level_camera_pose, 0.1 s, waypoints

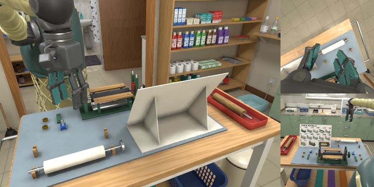R -188 252 461, 0 100 -1, -93 0 37, 54. Base. Camera 1439, 0 46 89, 100 0 0
R453563365500600499407500537054 B500500500

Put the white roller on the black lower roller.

R453563365500600499407500536054 B497500491
